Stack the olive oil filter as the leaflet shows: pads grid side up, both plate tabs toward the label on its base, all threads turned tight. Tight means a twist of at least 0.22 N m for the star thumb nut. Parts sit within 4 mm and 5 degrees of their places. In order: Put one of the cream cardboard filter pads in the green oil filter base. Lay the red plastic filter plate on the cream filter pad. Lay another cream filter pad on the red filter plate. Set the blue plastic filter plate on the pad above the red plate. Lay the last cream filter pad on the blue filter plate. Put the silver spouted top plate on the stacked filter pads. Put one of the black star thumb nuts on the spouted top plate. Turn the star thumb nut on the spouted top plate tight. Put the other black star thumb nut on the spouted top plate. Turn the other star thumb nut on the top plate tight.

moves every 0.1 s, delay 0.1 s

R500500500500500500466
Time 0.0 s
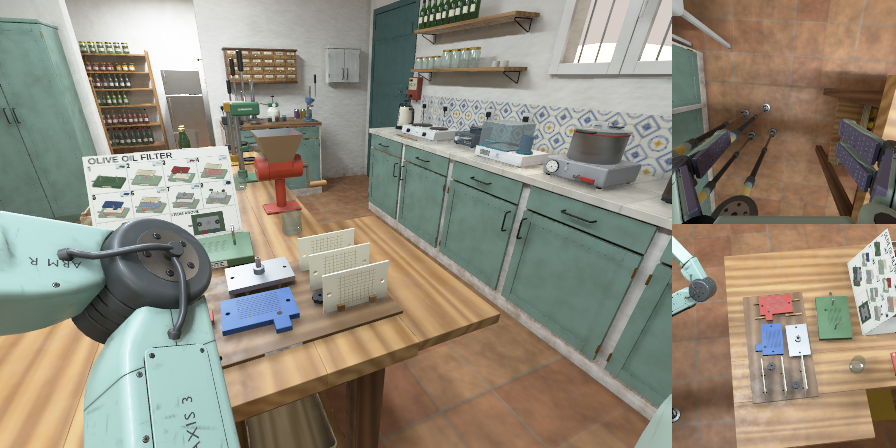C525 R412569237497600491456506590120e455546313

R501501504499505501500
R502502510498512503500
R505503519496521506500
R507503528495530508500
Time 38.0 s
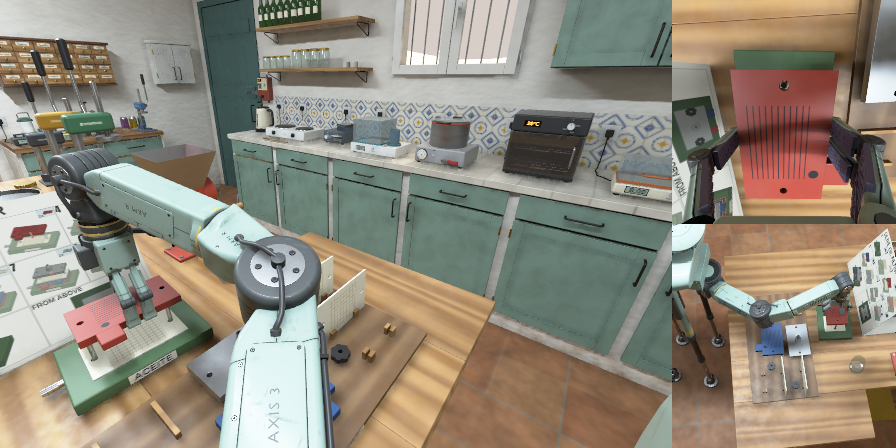C525 R406597366499600499575500434099e484558326

R500505500
R500505500
R500505500
R500505500
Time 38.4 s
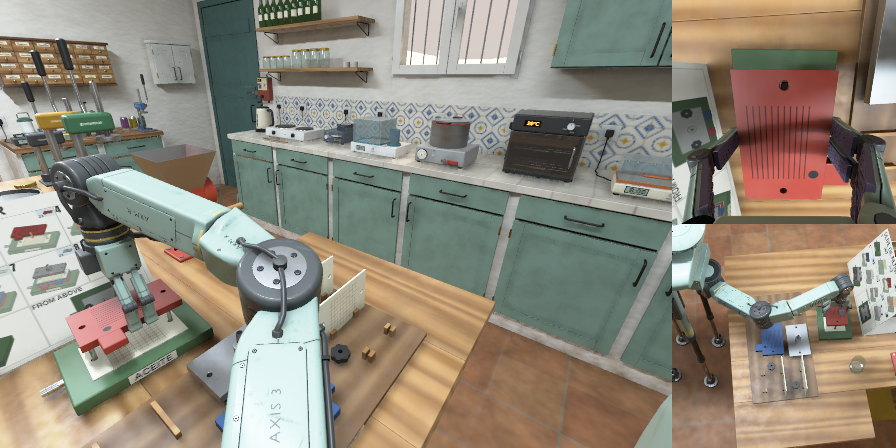C525 R406599366499600499575500434099e485559326

R500505500
R500505499
R500505499
R500505500
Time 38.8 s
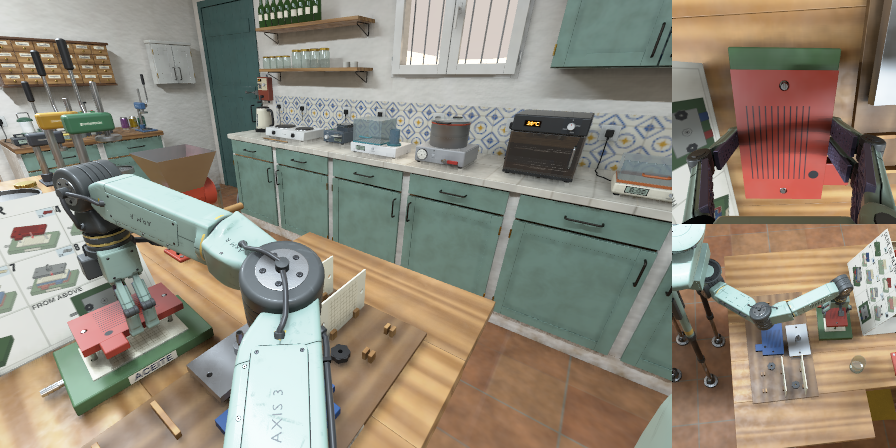C525 R406601366499600499575500434099e486560327

R500506500
R500508500501500499500
R500509500
R500508501
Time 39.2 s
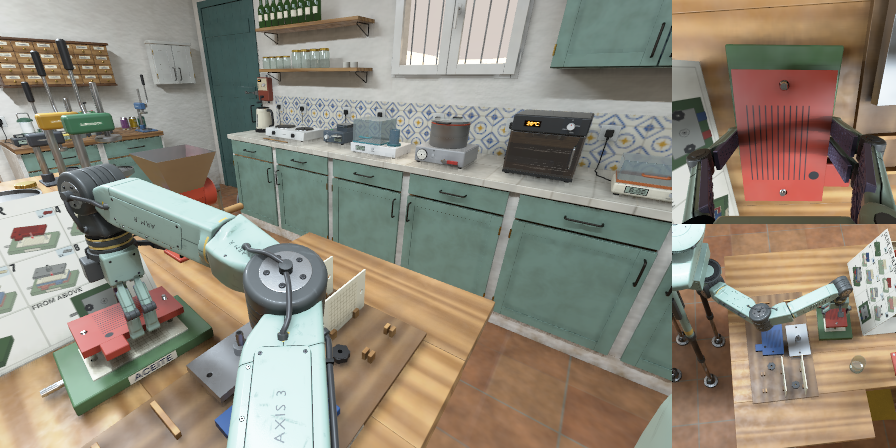C525 R406603366498600499575501434100e486561327

R500509501
R500511501
R500500501500500500500
R500496501500500500500
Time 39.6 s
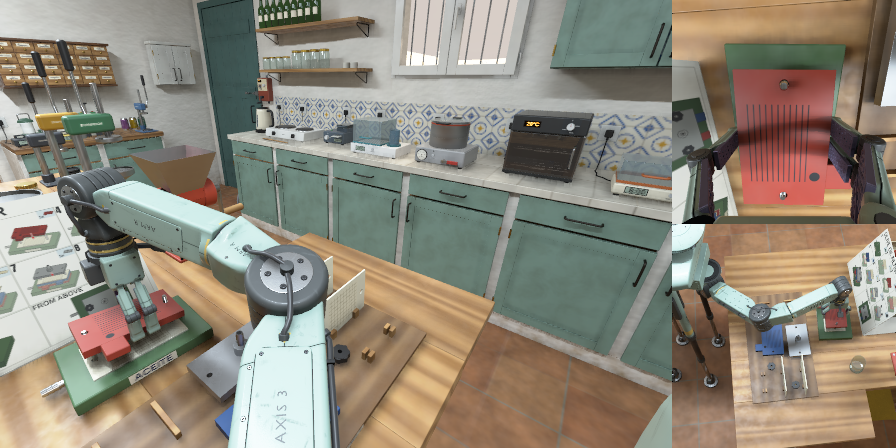C525 R406605366499600500575501434100e486561327

R501492500
hold
hold
hold
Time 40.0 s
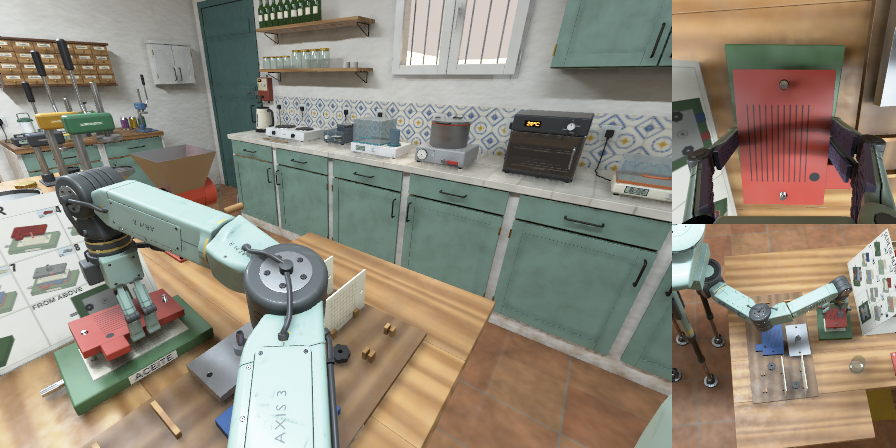C525 R406603366498600500575501434099e486560327

R501499500500500499500
R501499500501500499500
R501499501502500498500
R501500501502500498500
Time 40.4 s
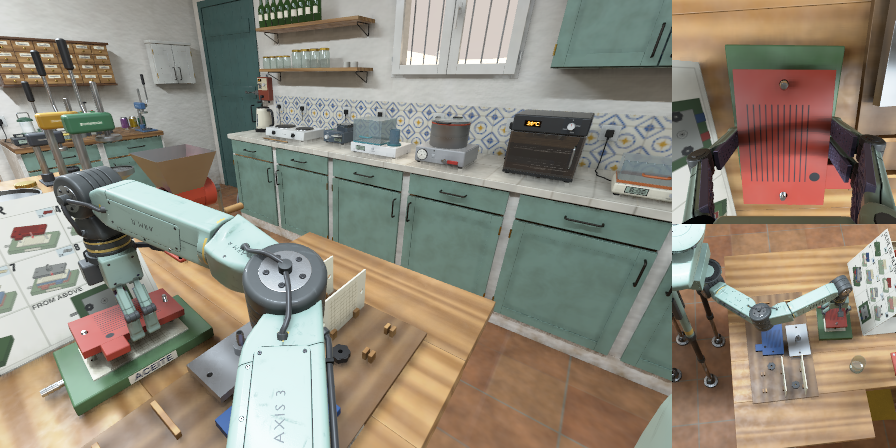C525 R406603366500600501575501434099e486560327

R501500501503501497500
R500500500503501497500
R500499500503500497500
R500499500502500498500
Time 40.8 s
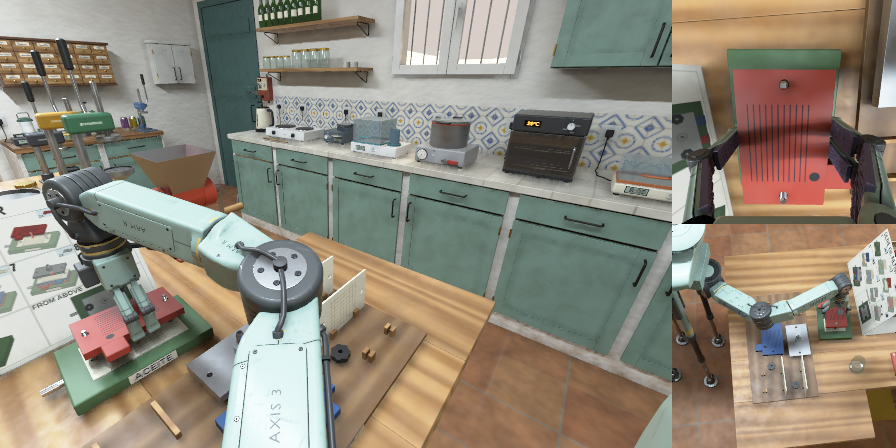C525 R406603366504600505574500433099e485559326

R500499500502500499500
R500500500501500499500
R501501500
R500503500
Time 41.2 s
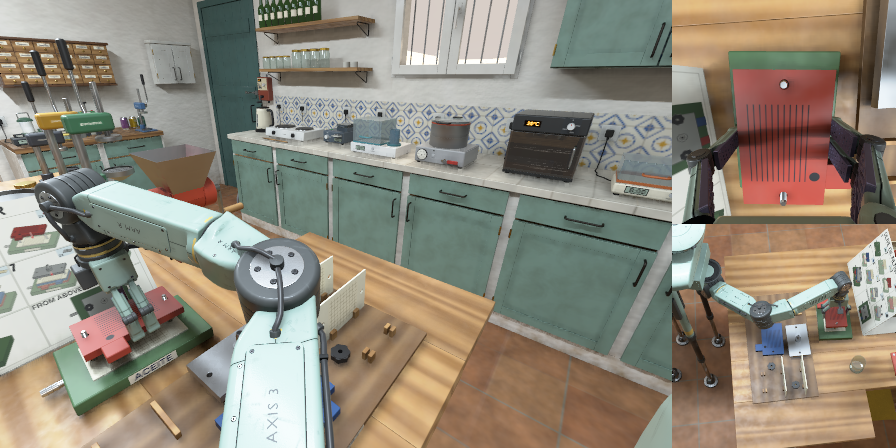C525 R406603366505600506574500433099e484558326

R500504500
R500505500
R500505500
R500505500
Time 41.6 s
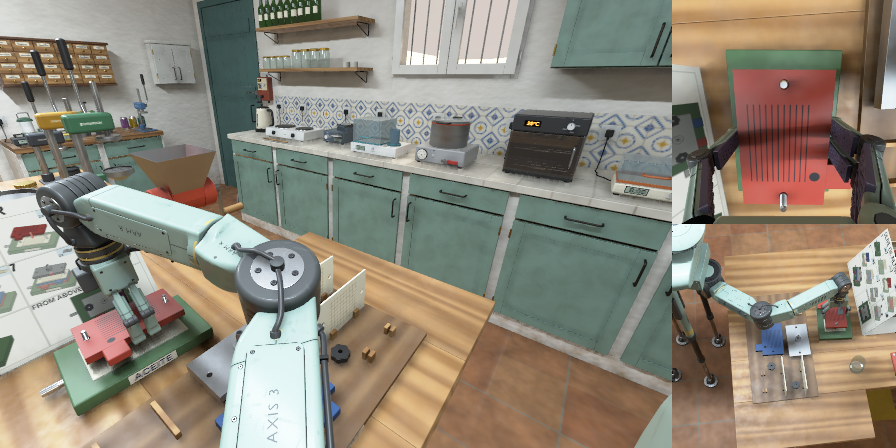C525 R406605366505600506574500433099e485559326

R500505500
R500505500
R500505500
R500505500
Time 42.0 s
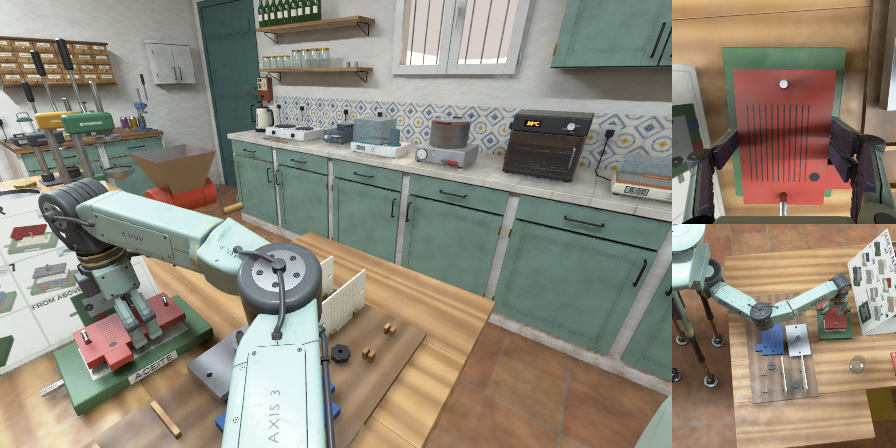C525 R406608366505600506574500433099e485560327

R500505500
R501505500
R501504500
R500505500
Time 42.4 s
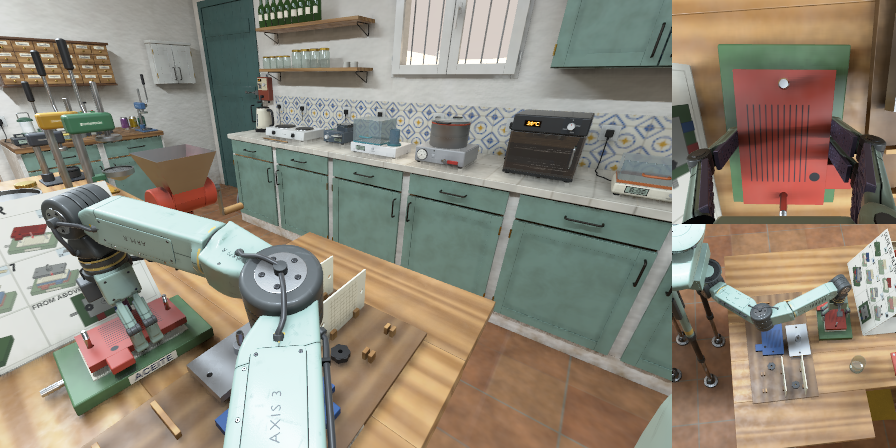C525 R406610366505600506574500433099e486561327

R500505500
R500506500
R500505500
R500505500
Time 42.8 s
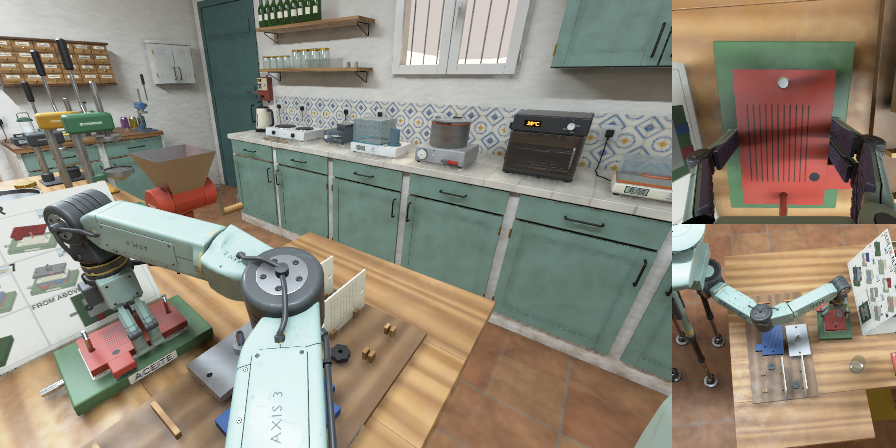C525 R406612366505600506574500433099e486562327

R500504500
R500503500
R500504500
hold
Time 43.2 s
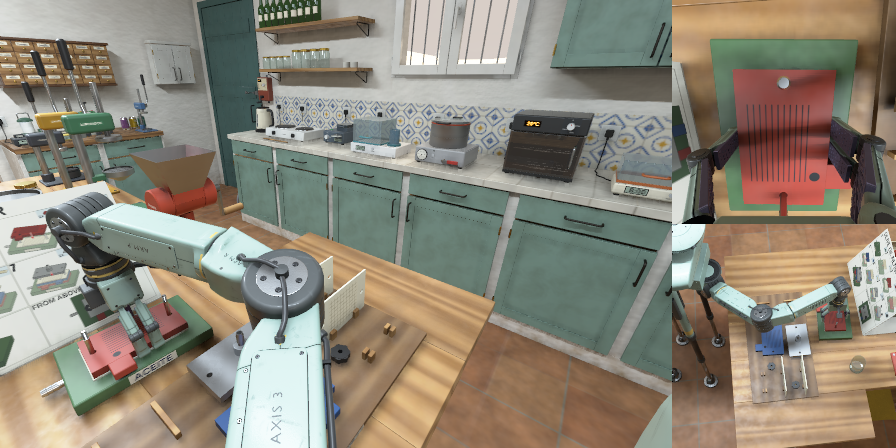C525 R406613366505600506574500433099e485563328

hold
R500500500500500500500
hold
hold
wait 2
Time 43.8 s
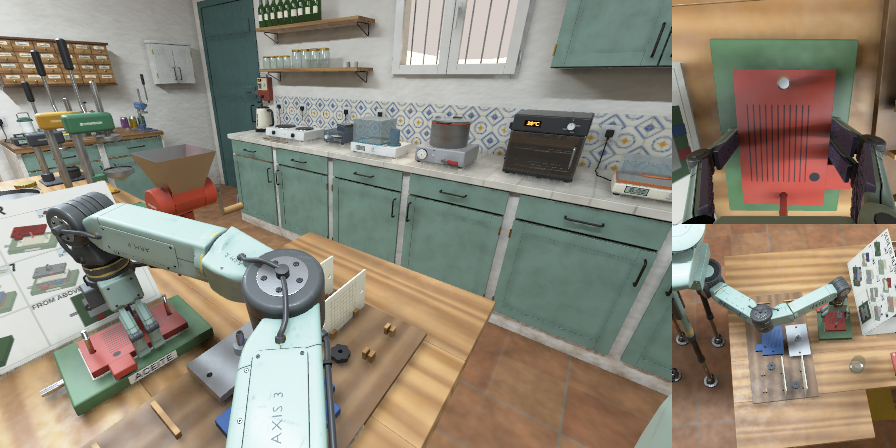C525 R406613366505600506574500433099e486563327

hold
hold
R500500500
R500500500500500500513
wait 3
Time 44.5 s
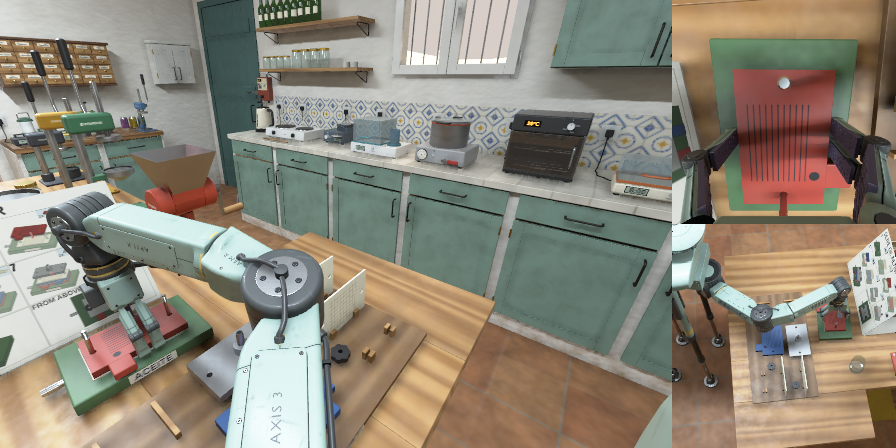C525 R406613366505600505574500433111e485563327

hold
R500498500
R500494500501500500500
R500485500
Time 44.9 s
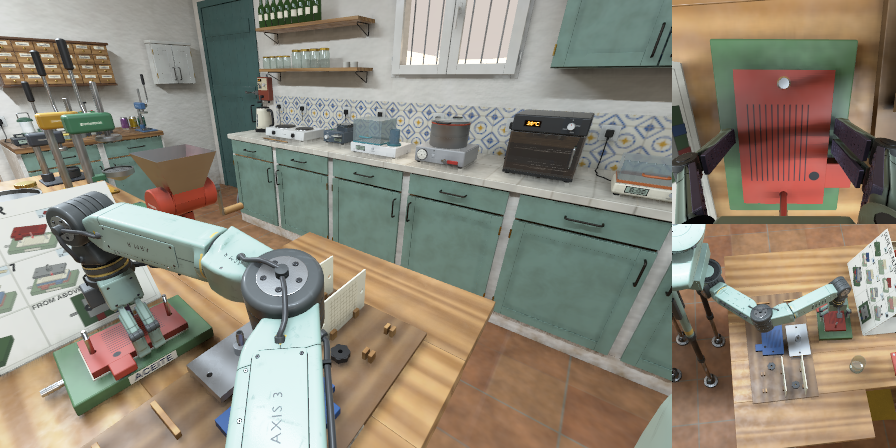C525 R406612366505600506574500433113e486562327

R501476500
R504468500502497501500
R508465501505493501473
R516467502509486501500
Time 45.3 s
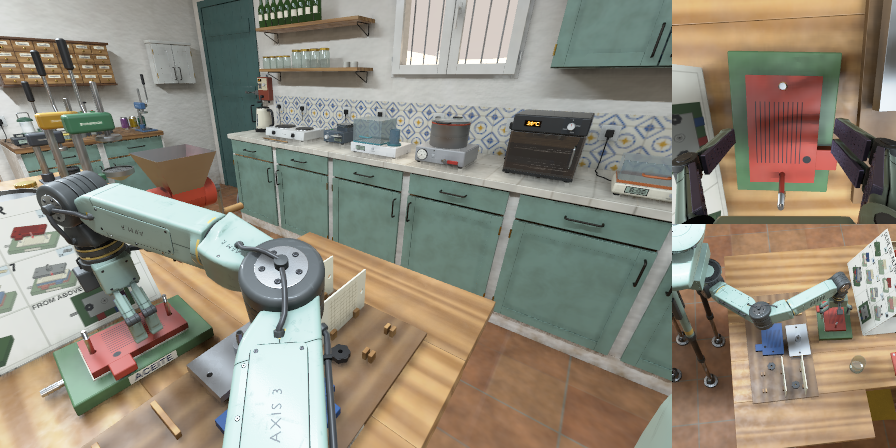C525 R408600366504599510577503437112e487556325

R524471502512478501500
R534476503515470498500
R540480504516465495500
R544484504515462491500e553496487
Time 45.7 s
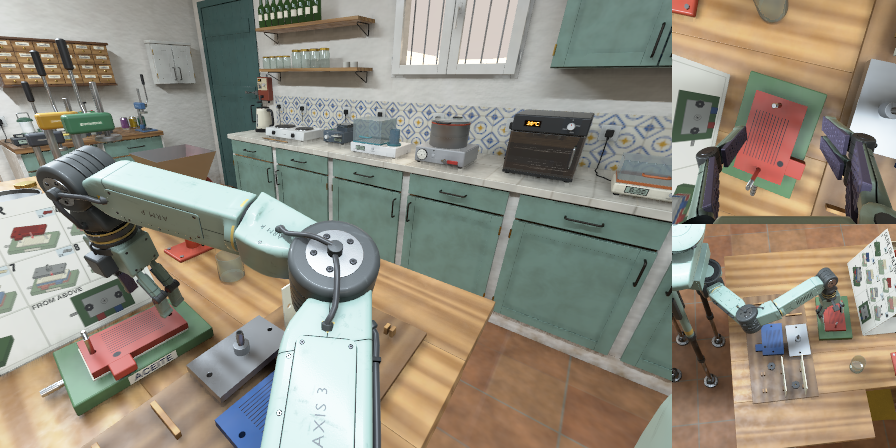C525 R420590367498595530596511472086e505550321

R548486503513460486500e550510491
R550488503511459482500e546512490
R550491503509460478500e542505485
R551494503506461475500
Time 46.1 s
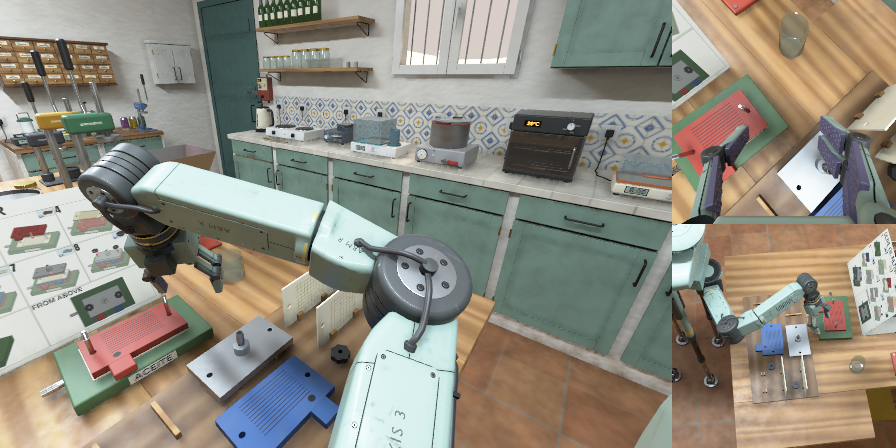C525 R440585369498589545595488529086e525553316

R551495503504461474500
R552496503501460472500
R551497502498460471500
R550498502495461472500
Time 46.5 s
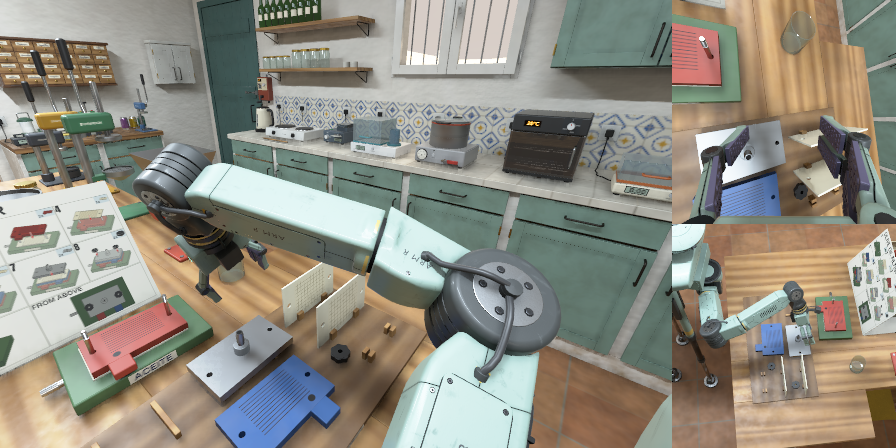C525 R461583370506587548554456572086e539552307

R549498502493462473500
R549498502491462473500
R549498502489461474500
R549499502486460476500
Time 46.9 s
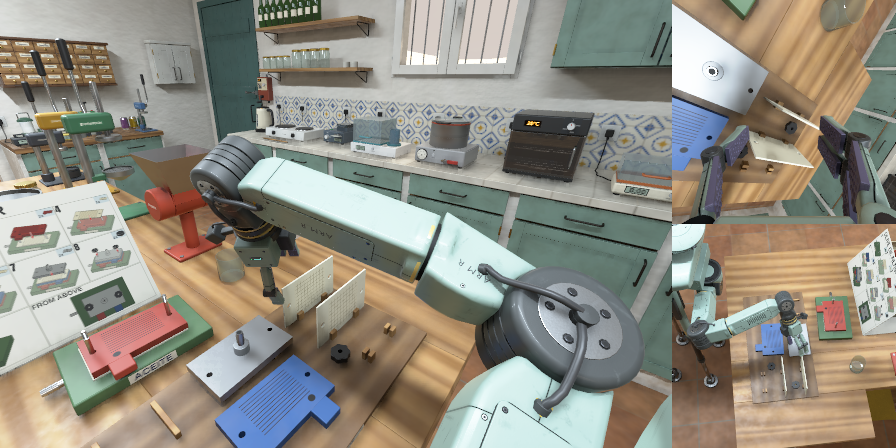C525 R482582370514589543490458590086e548552300

R549498502485461478500e514497484
R546497502485463480500e511496486
R543497501485464483500
R534498501486470487500
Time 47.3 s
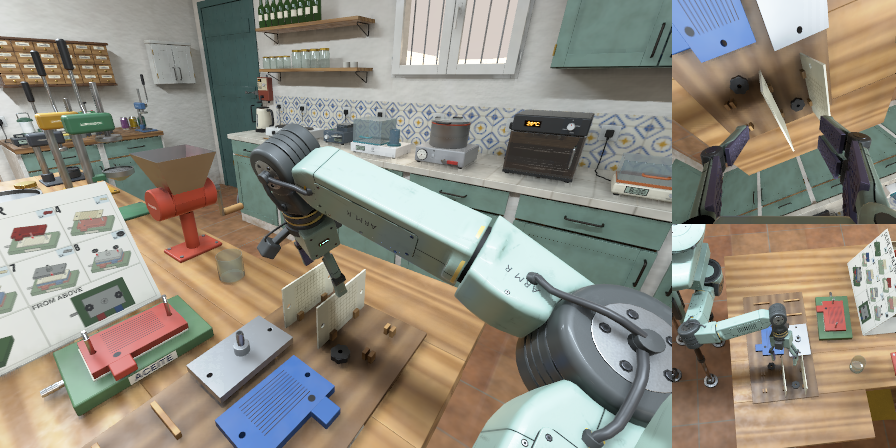C525 R501581371519593532436486576086e553552294

R525498501489478491500
R514498501493488494500
R506499500497495497500
hold
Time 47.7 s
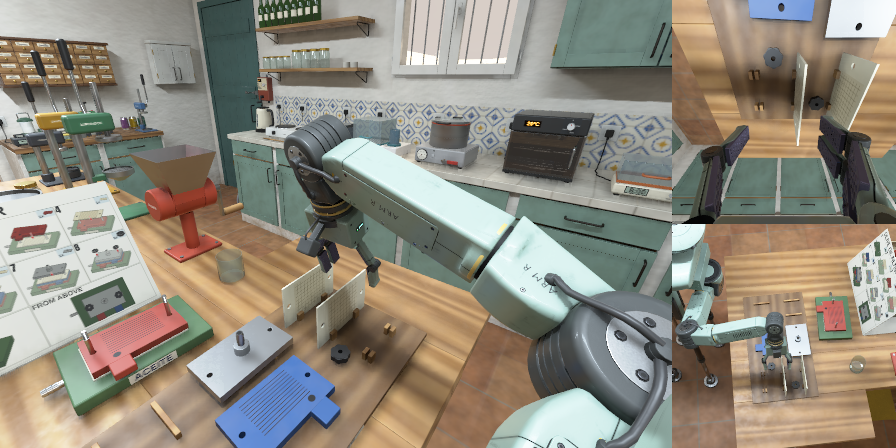C525 R508581371521594526421501561086e554552293

hold
hold
R496503503500500500460
R493506506501500500460
R490510508501500500460
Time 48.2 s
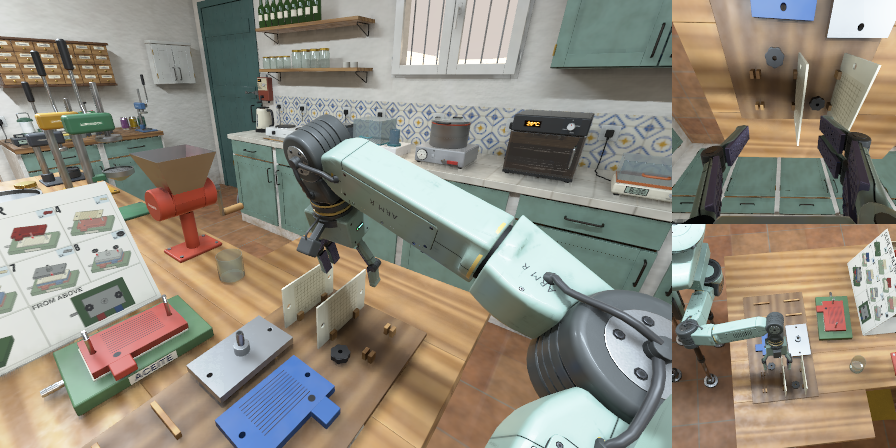C525 R507581372521594526421501561085e553552294

R489512508501500500460
R489516507500500500460
R492518506500500500463
R496519503
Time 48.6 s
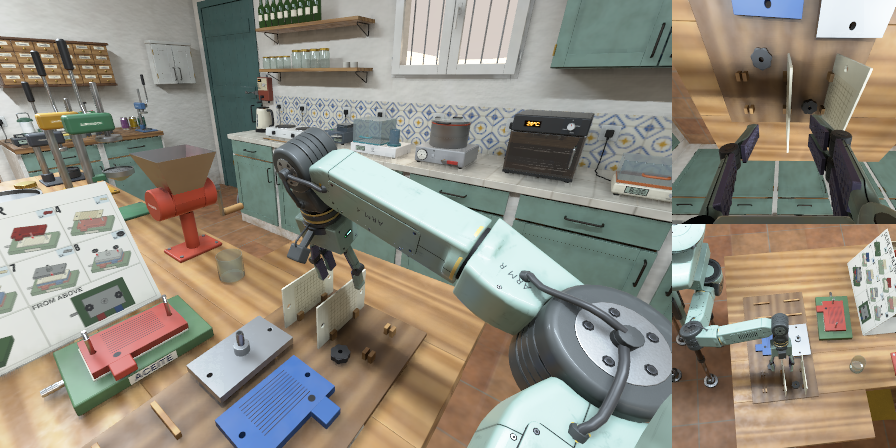C525 R503587375521594527421500561054e551554298

R499518501
R500515500
R500513500
R500509500
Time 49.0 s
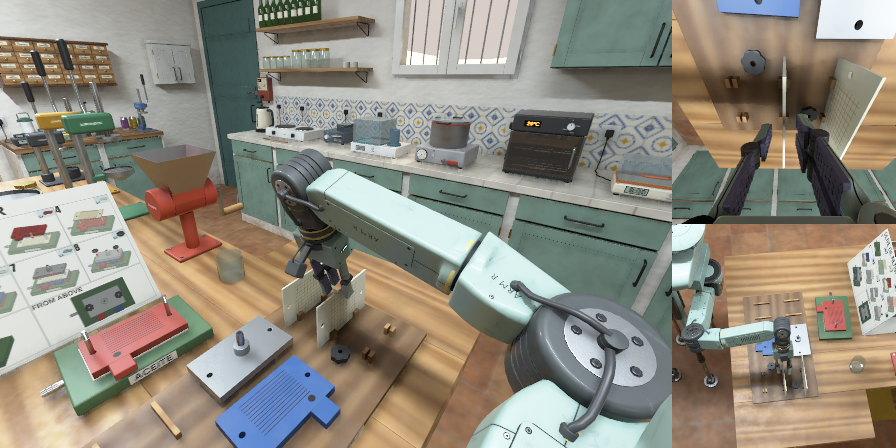C525 R502594376521594527421500561030e553557298

R500505500
R500502500
hold
R500500500500500500470
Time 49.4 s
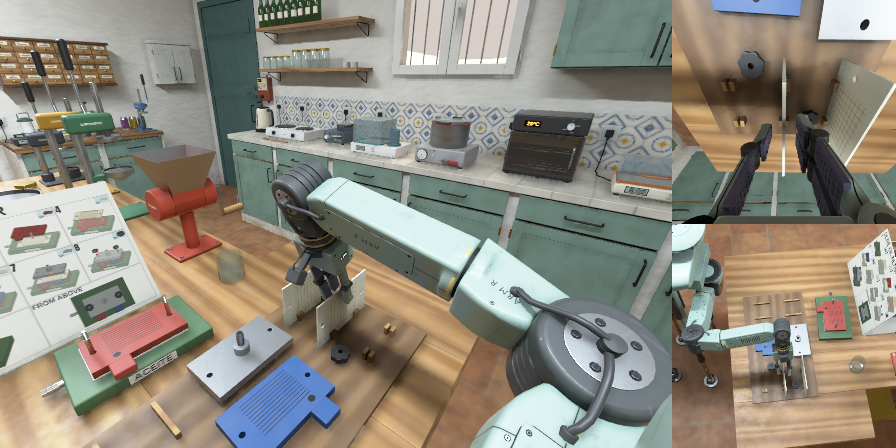C525 R502596376521594527421500561030e553558298

hold
hold
hold
hold
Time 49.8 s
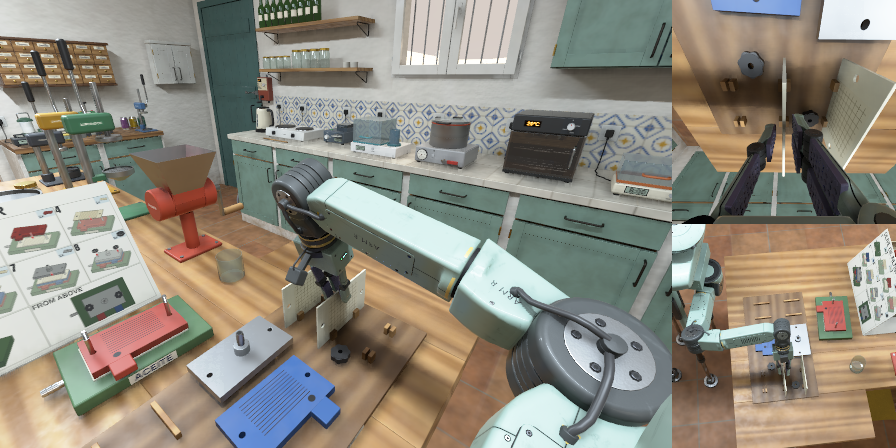C525 R502596376521594527421500561012e553558298

hold
hold
hold
hold
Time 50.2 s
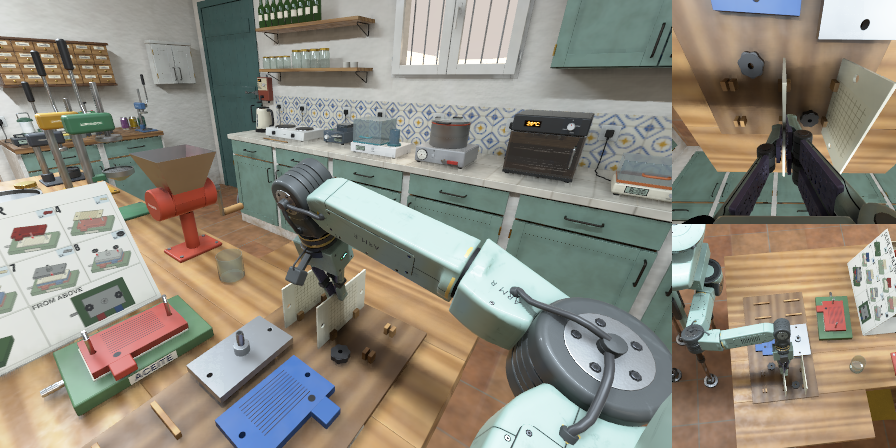C525 R502596376521594527421500561003e553558298

hold
R500496500
R500492499
R499485498499499501500
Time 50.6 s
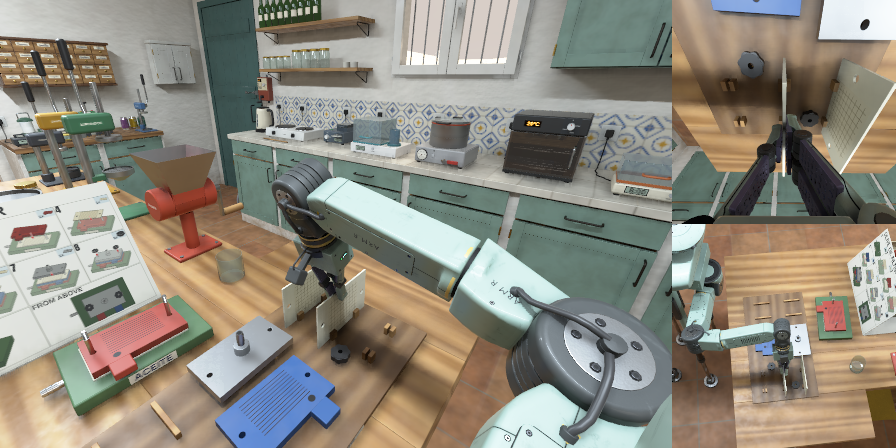C525 R502595376521594527421500561002e553557298

R497481497498499503500
R491477492495499507500
R484476485491499512500
R476477476486499518500
